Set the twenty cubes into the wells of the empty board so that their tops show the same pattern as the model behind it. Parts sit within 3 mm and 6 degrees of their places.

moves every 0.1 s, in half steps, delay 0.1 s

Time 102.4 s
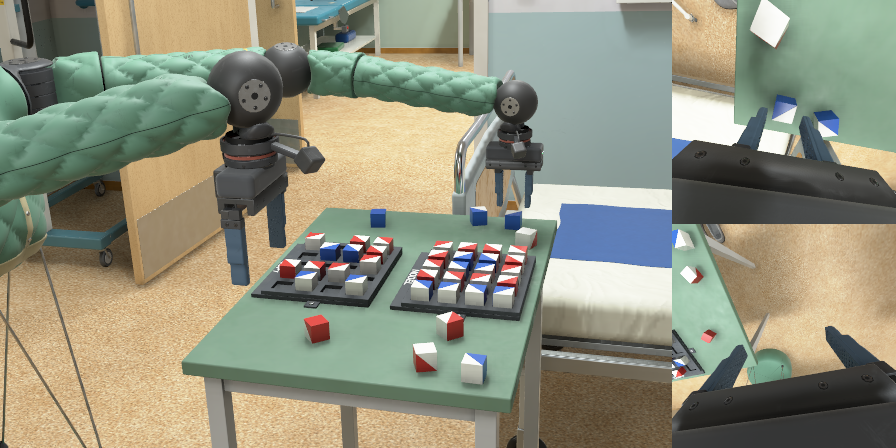C520 R474609512500600500470500405110e353575478 L585662702500600500405500531046e466592746

hold
L496504501
L496516501
L496526501
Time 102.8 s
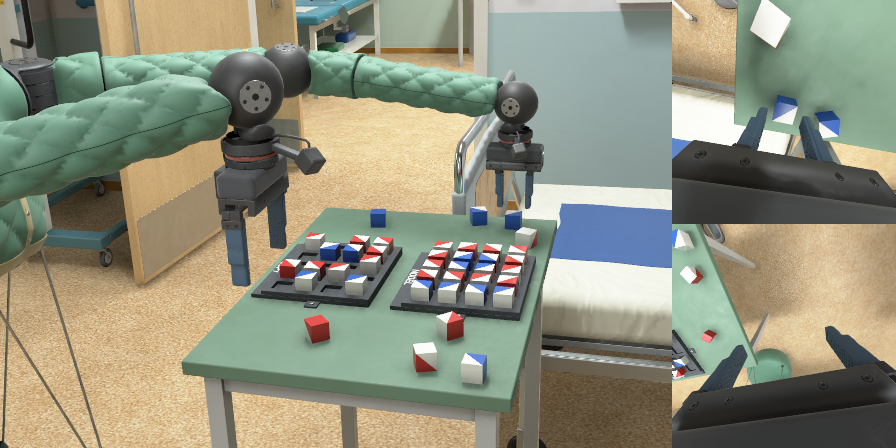C520 R474609512500600500470500405110e352575478 L585664701500600500405500531046e466593746

L498530501
L498522501e506524458
L496510501e507518461
Le504514464
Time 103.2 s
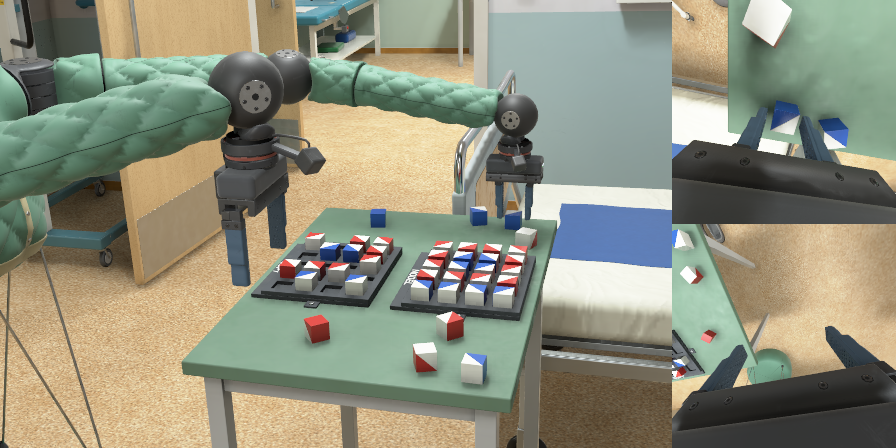C520 R474610512500600500470500405110e353575478 L585670701500600500405500531046e466595745

L498496501
hold
hold
L496498501500500500479
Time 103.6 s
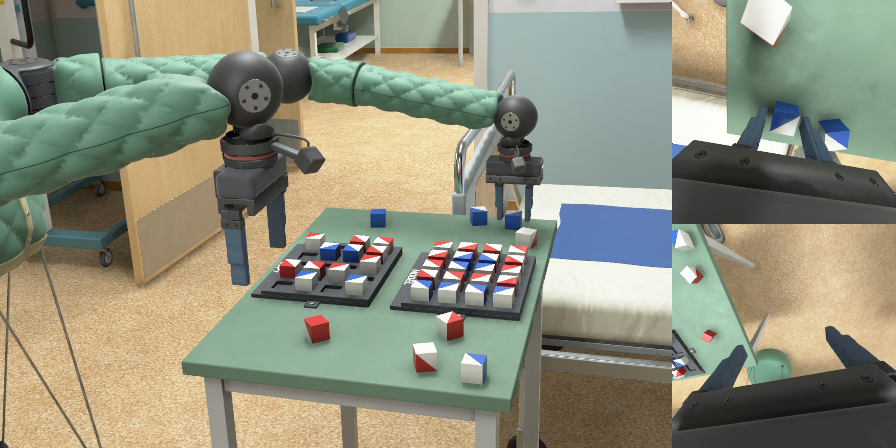C520 R474609512500600500470500405110e353575478 L585670702500600500405500531046e466595745

hold
hold
hold
hold
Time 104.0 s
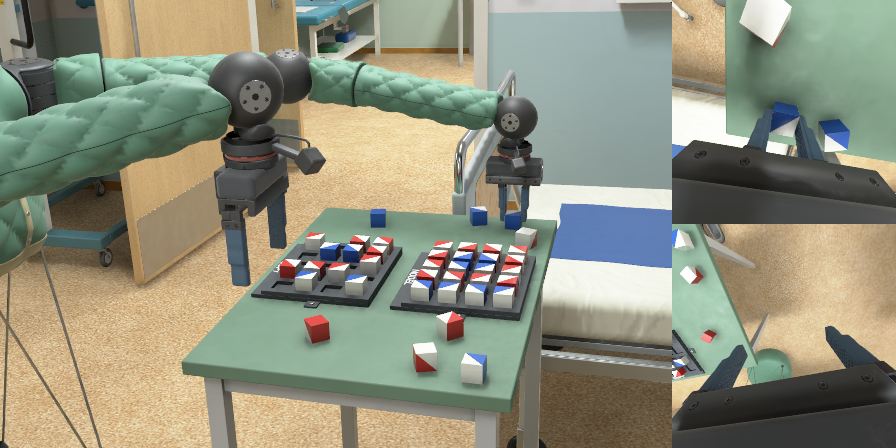C520 R474609512500600500470500405110e352575478 L585670701500600500405500531031e466595745

hold
L496484501500500500490
L492462498500498500500
L478440491500490498500
L456430477500478500500
L434434464498470500500e493466531
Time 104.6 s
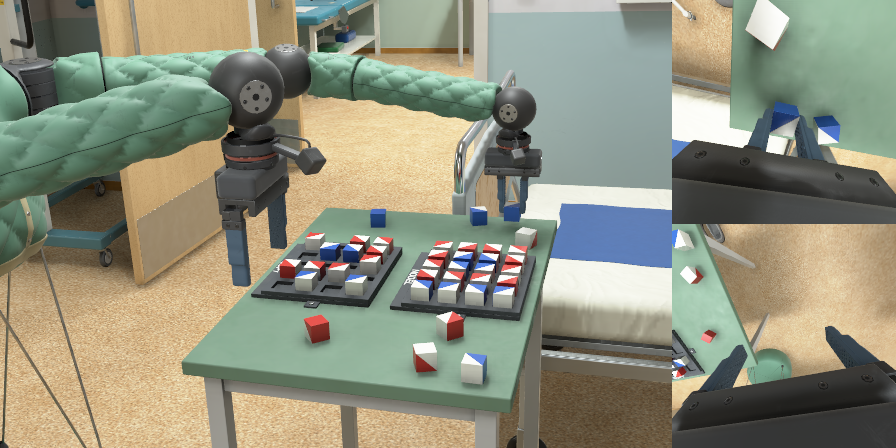C520 R474610512500600500470500405110e352575478 L582662700501600501403500525031e464589752

L419452452498468501500e491468531
L407472448500466502500
L407490448500464502500
L408498446500464502500
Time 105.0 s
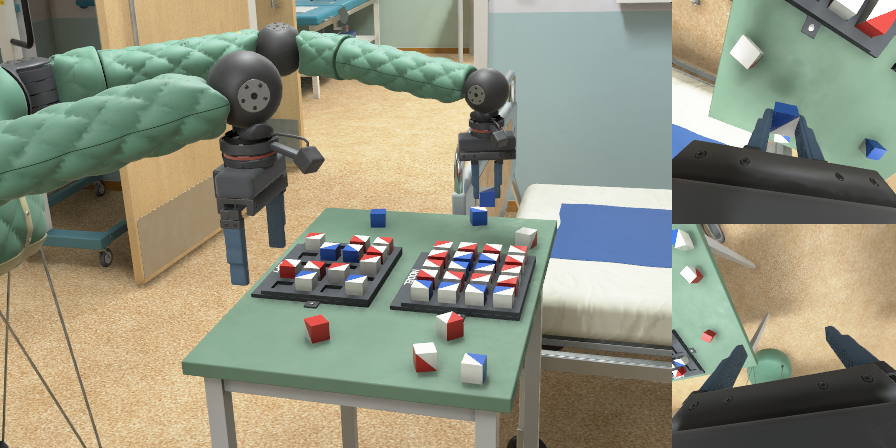C520 R473609512500600500470500405110e353575478 L565653690501600500400501501031e460582764

L406498445500464502500
L406498445500464502500e496498507
L406496445500464502500e498490501
L406498445500464502500
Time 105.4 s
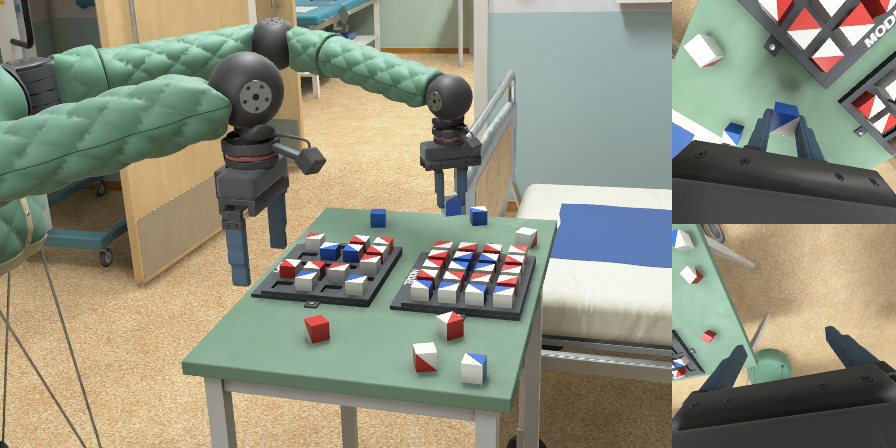C520 R474609512500600500470500405110e353575478 L545653678501600500403501474031e457579770

L407500448500464502500
L407498448500466500500
L406498445500464500500e505496487
L404498445498464501500e506492485
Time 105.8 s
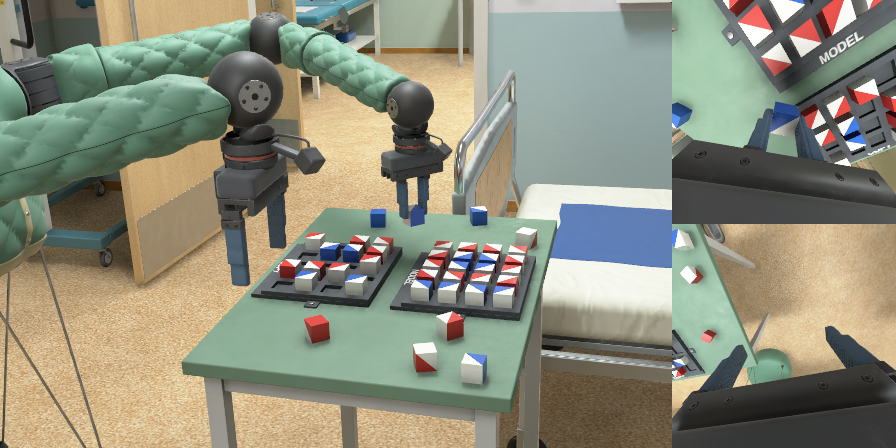C520 R474609512500600500470500405110e353575478 L526653667501600500413501450031e456577772

L406498445498464501500
L406498445500464502500
L408498446500464502500
L407498448500464500500e514500466
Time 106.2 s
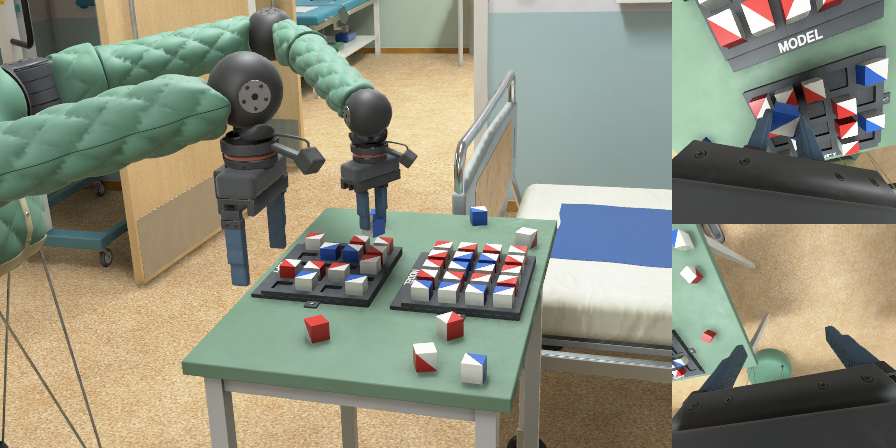C520 R474609512500600500470500405110e353575478 L506653654500600500430500429031e457576770

L409498450500466500500e515496462
L409496448500466502500e515496460
L409498448500464502500e516496459
L409504450500466500500e517502455
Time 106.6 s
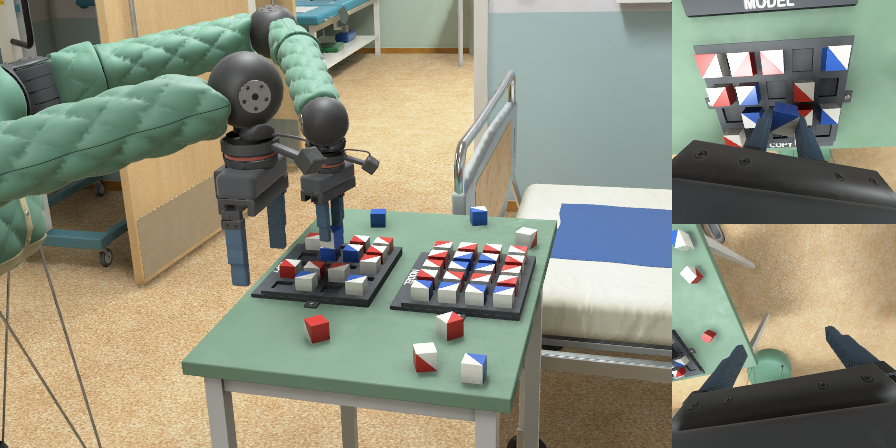C520 R474610512500600500470500405110e353575478 L487653643500600500451500413031e459573763

L415514451500470500500e518506451
L427528460498476501500
L451536474498486501500
L474536488
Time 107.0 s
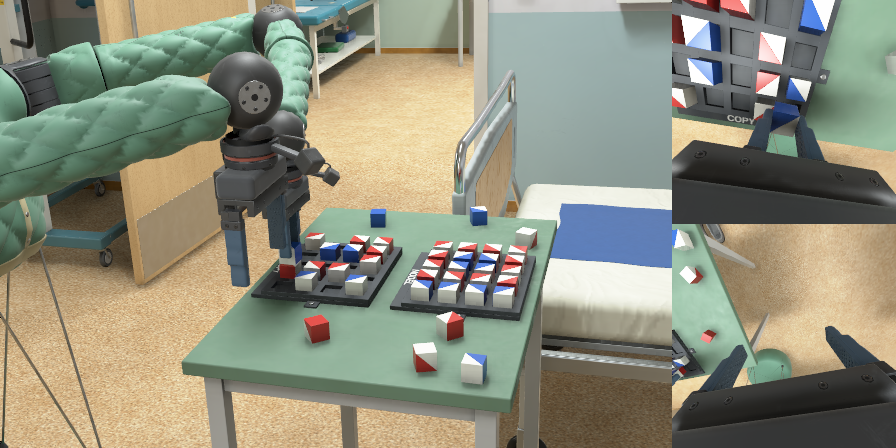C520 R474610512500600500470500405110e353575478 L470658633500600500469500405031e462575756

L488532497500498500500
L498520501
L500510502
L500502502
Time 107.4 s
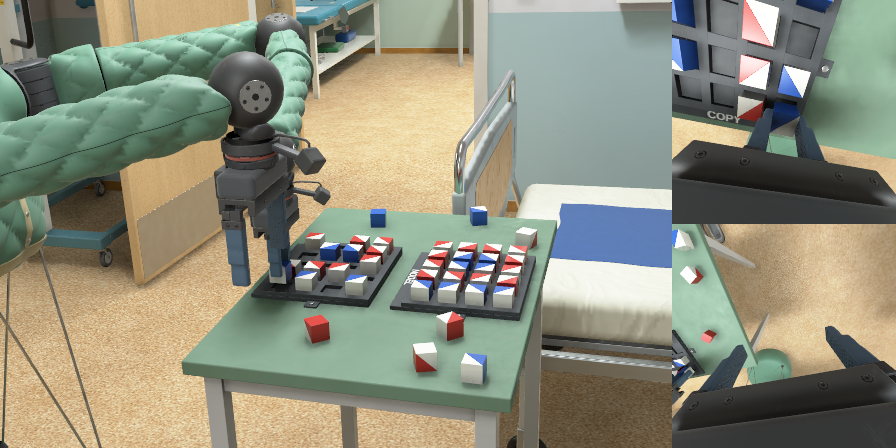C520 R474609512500600500470500405110e353575478 L468664632500600500471500404031e463578755

hold
hold
L500500502
L501504502
L500510502
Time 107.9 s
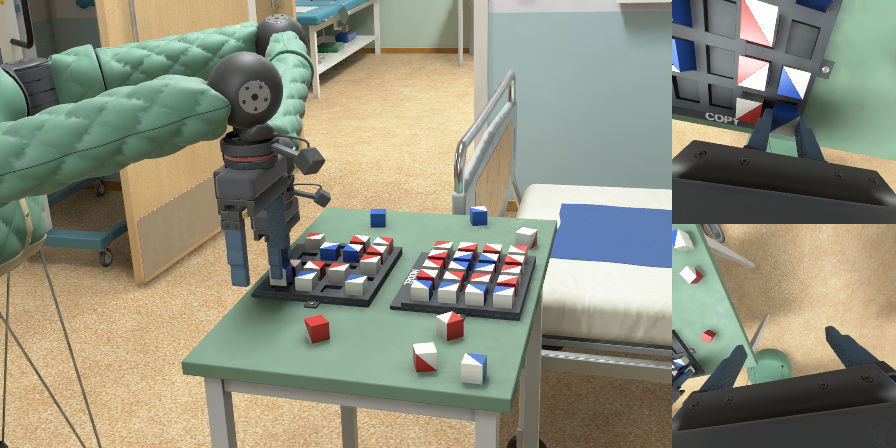C520 R474609512500600500470500405110e353575478 L468665632500600500471500404031e463578755

L498514501
L498512501e504508491
L500506502
L500500502
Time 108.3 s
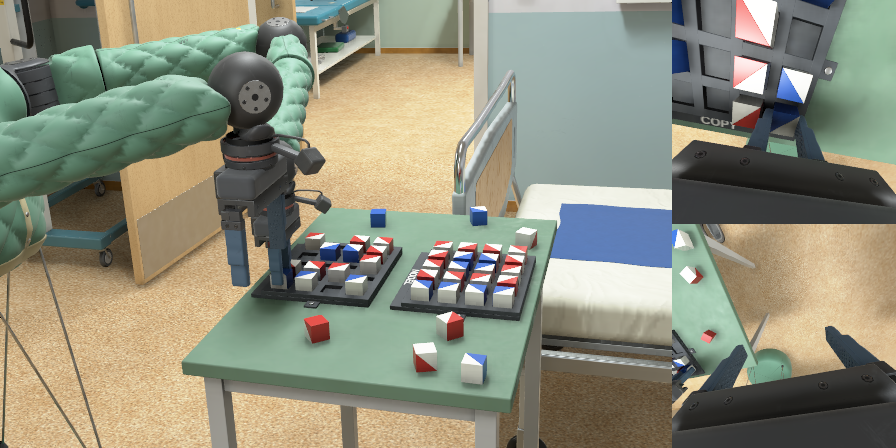C520 R474609512500600500470500405110e353575478 L468668632500600500471500404031e463579754

hold
hold
L498498501500502500510
L498498501500502500505
hold
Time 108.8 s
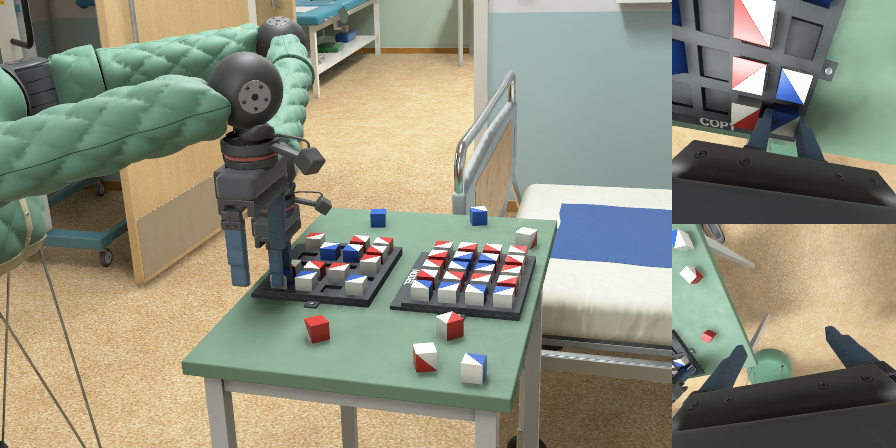C520 R474610512500600500470500405110e353575478 L468668632500600500470500405031e463579754

hold
L499488504
L499470504
L501456504
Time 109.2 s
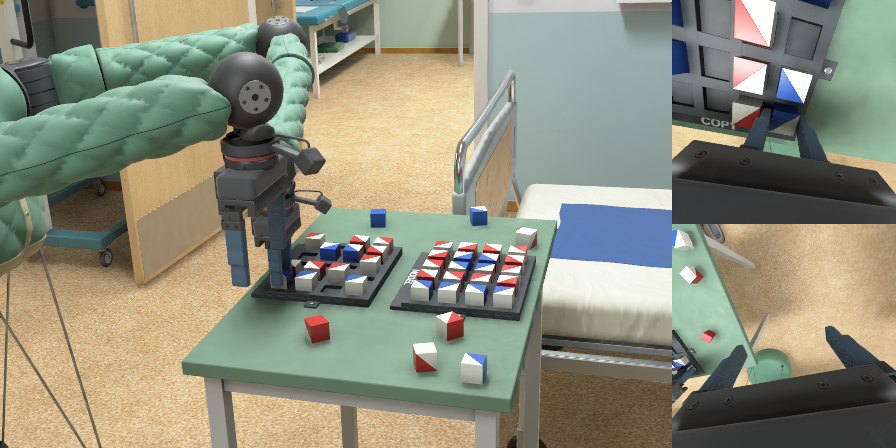C520 R474610512500600500470500405110e353575478 L468666632500600500470500405036e463578755

L503450507499498498500
L511456523497498493510
L524470547495496486500e484486543
L536484568494496480500e476494566
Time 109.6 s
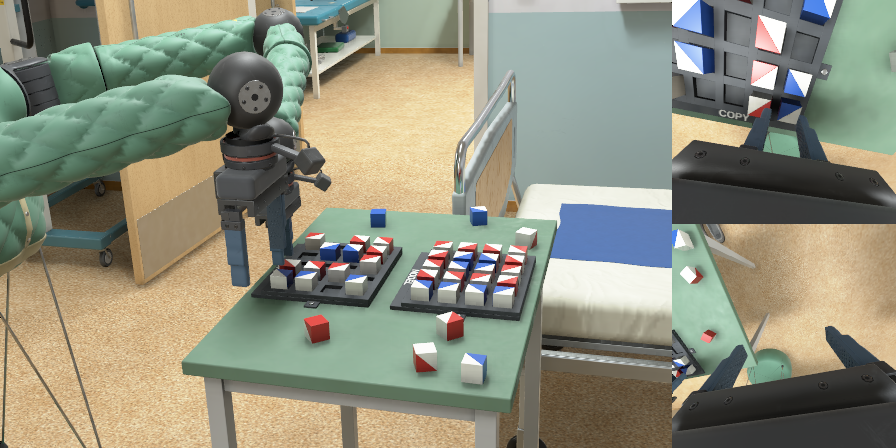C520 R474610512500600500470500405110e353575478 L471658637505600498472500404046e460574761

L543492582493496478500e469504579
L547498589493494478500e464508582
L550498592495494476500e462512584
L548496591495494476500e459514581
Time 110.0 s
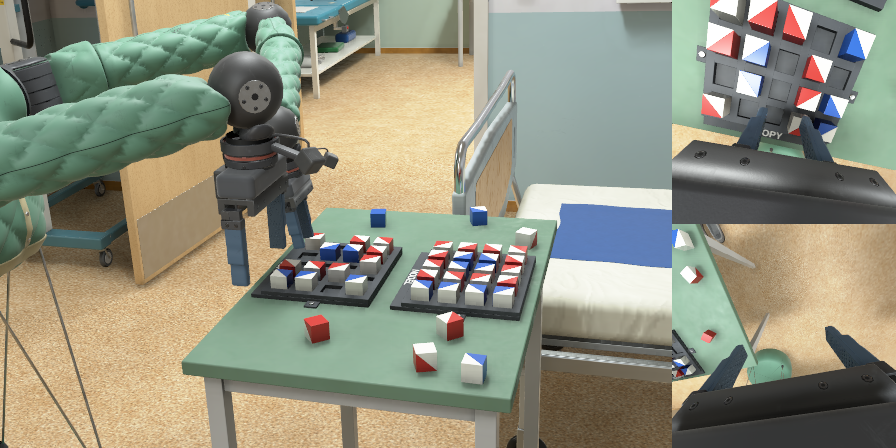C520 R474609512500600500470500405110e353575478 L481657655522597494475500403046e452574780

L548498591495494476500e457518578
L548500591495494476500e453516577
L547498589495496476500
L547498589495496476500
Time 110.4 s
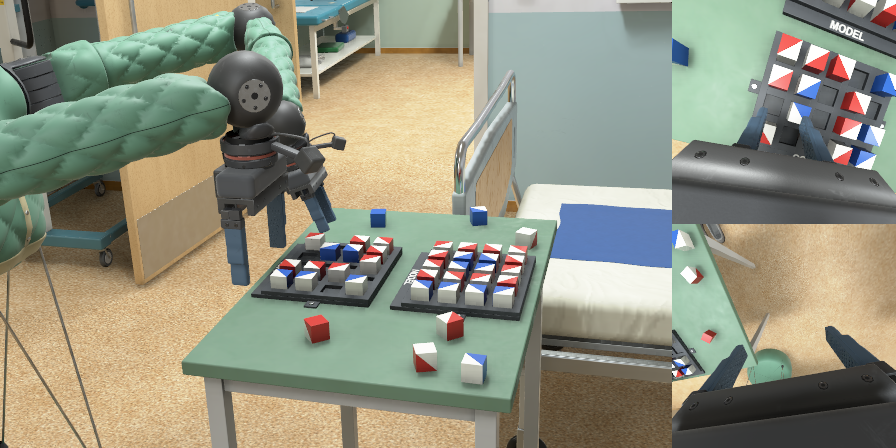C520 R473610512500600500470500405110e353575478 L492657674539592491479500402046e440577799

L549496588495494476500
L547498587495494478500e452520555
L547498589495494476500e451518552
L549500589495494476500e448520554
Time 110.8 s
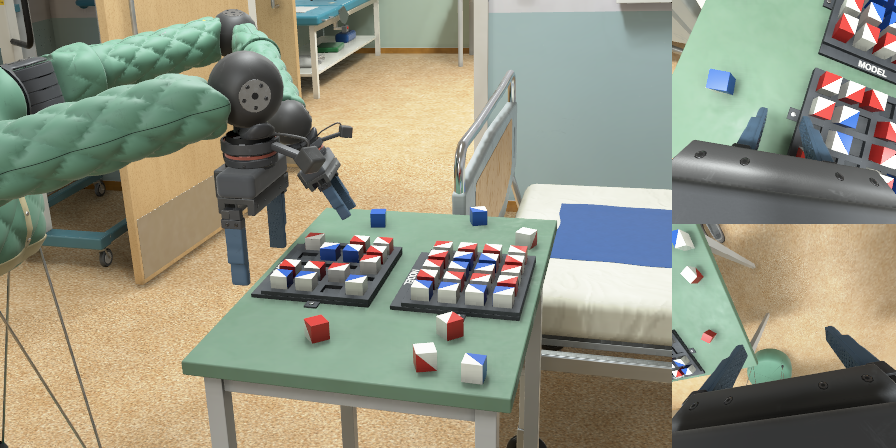C520 R474609512500600500470500405110e353575478 L503657693554584490483499401046e428582814

L548508591497494477500
L543512582497496477500
L537516570497496479500
L526514549498496483500
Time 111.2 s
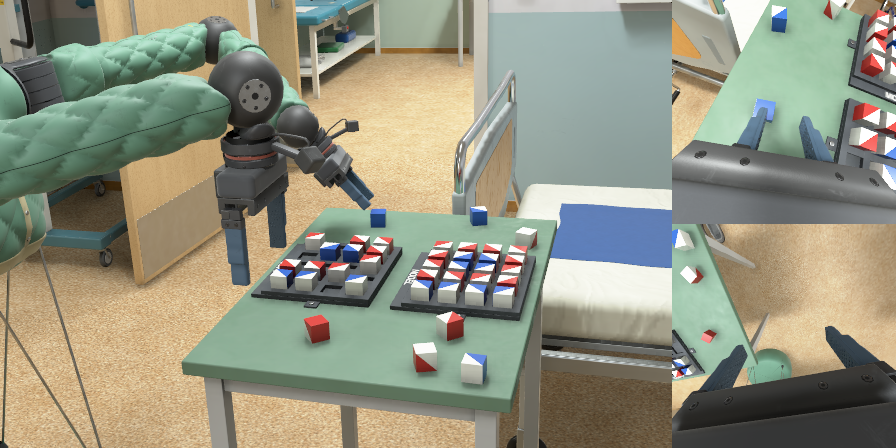C520 R474609512500600500470500405110e353575478 L512660711567573490486499401046e416588824

L513506526
L504500509
hold
hold
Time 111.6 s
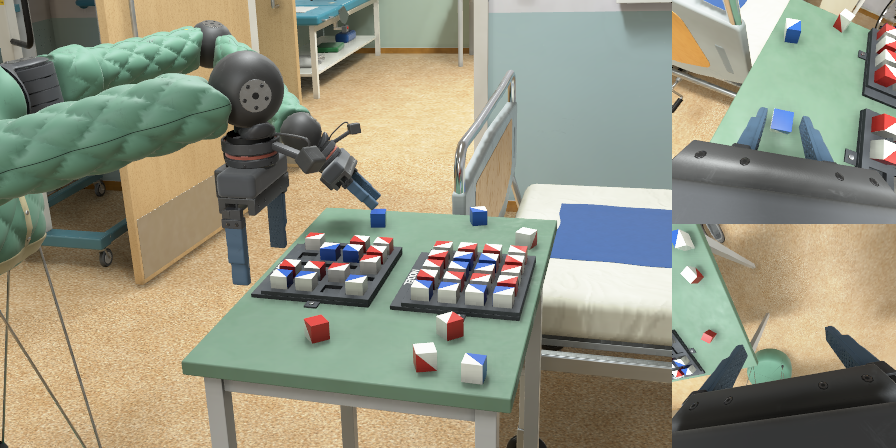C520 R474609512500600500470500405110e353575478 L514661714570571491487500401046e414589826

hold
L498496500500500498500
L498500500
L499514498
L499526498e520500484
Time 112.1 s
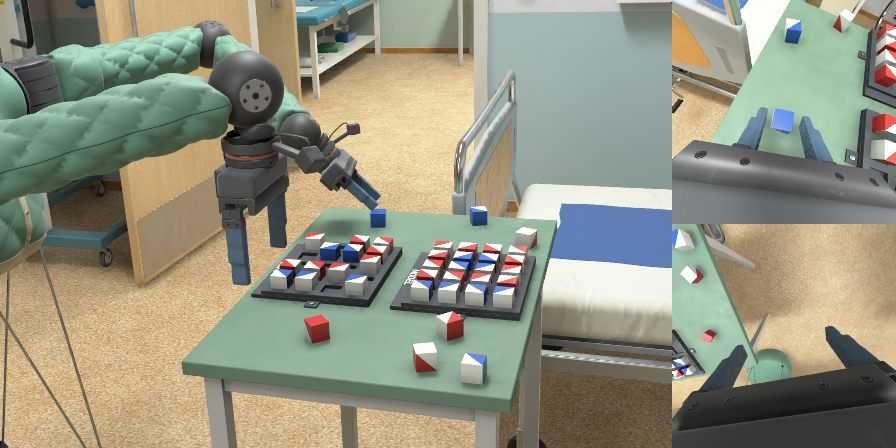C520 R474609512500600500470500405110e353575478 L514663714570570491487500401046e414589825

L496532499
L496530499
L496520499
L498508500
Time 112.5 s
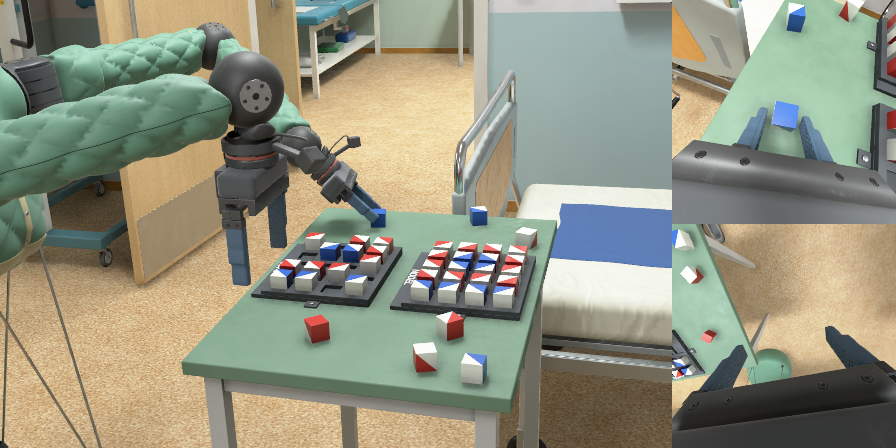C520 R474609512500600500470500405110e353575478 L514670714570570491487500401046e416590824

hold
L498498500
L498496500500500500479
hold
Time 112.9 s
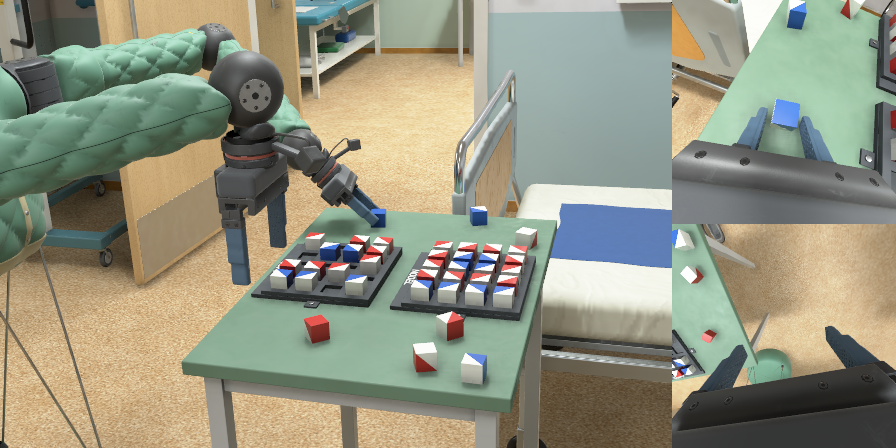C520 R474609512500600500470500405110e353575478 L514670714570570491487500401040e416590824

L498496500
hold
L498494500
L497474497502498500500
L495452495501496504490
